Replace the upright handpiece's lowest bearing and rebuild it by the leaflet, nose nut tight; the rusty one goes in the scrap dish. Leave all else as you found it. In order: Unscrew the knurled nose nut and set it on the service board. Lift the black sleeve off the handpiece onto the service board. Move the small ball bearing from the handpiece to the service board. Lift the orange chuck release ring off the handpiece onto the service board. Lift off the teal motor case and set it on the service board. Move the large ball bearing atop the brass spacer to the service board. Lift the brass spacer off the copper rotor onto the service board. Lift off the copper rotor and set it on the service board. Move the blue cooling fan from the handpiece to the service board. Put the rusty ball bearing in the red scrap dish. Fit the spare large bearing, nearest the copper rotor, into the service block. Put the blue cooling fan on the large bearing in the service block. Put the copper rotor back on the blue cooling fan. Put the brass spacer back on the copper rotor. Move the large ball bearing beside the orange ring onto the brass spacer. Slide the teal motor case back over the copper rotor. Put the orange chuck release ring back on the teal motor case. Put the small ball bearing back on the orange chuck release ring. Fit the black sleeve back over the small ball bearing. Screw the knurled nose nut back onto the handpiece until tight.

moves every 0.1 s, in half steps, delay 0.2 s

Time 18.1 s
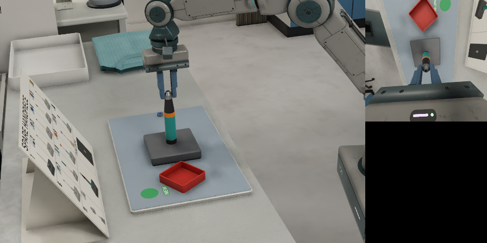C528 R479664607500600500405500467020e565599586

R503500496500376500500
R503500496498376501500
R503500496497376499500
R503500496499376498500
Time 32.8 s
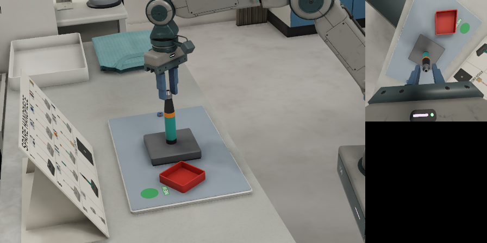C528 R479664607500600500426500432031e566598595

R500500500500624500500
R500500500500624500500
R500500500500622500500e497502486
R500502500502622499500
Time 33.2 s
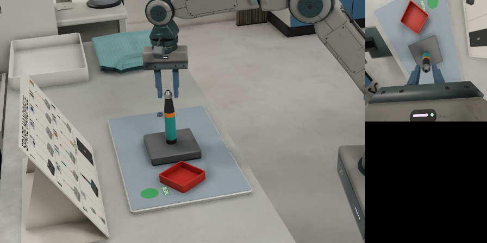C528 R480664607500600500403500525031e565598589

R501500502502624499500
R499500498500622500500
R500500500500600500500
R501500502500568500500
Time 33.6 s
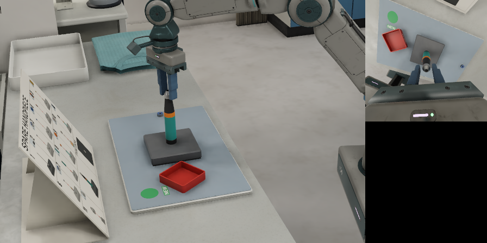C528 R480664607500600500447500585031e565599587

R500500500500544500500
R500500500500538500500
R500500500500538500500
R501502502501538497500e487514464
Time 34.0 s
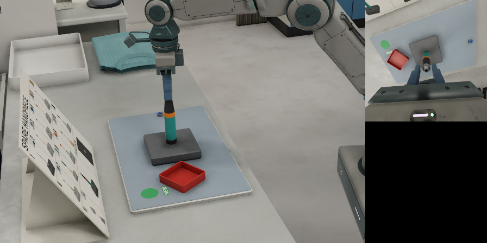C528 R480664607500600500500500600031e564599584

R501500502502532499500e481522444
R498498497500518500500
R499498498500506500469
R502500503500500500500
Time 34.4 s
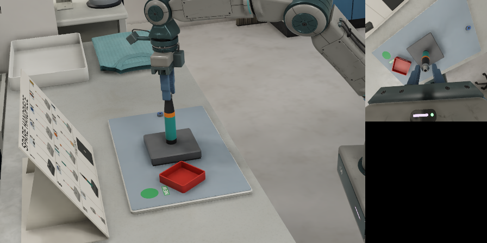C528 R480664607500600500526500597031e562602577

hold
hold
hold
hold
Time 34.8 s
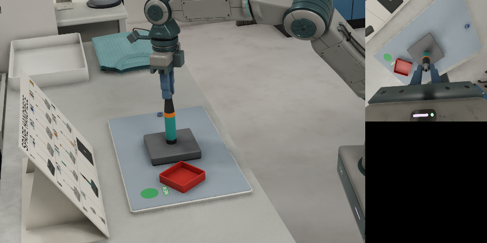C528 R480664607500600500528500596020e562602576

R500502500500450500500
R500502500500402500500
R499502498498378501500
R499502498498376501500
R499502498498376501500
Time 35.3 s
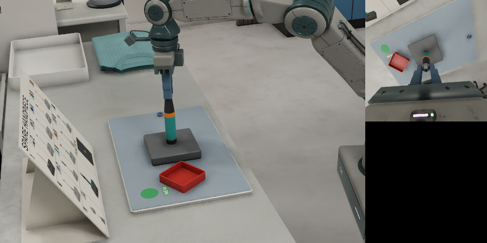C528 R480664607500600500496500600020e562601578

R501500497497376499500
R501500497497376499500
R501500497500376500500
R501500497500376500500
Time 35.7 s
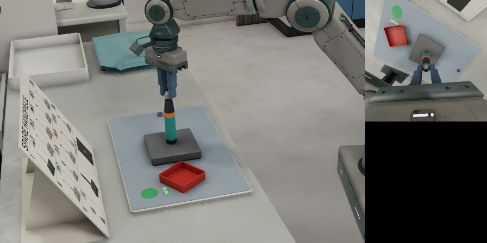C528 R480663607500600500420500561020e564599583

R502500499500376500500
R502500499497376499500
R502500499497378499500
R502500499497378499500
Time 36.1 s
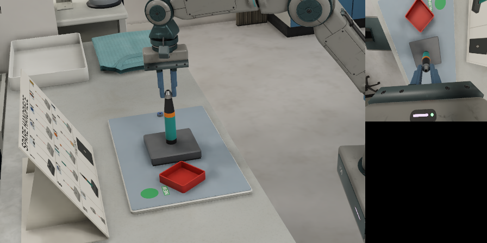C528 R479663607500600501403500477020e565598588

R502500499498376501500
R501500497498376501500
R501500497500376500500
R501500497500376500500
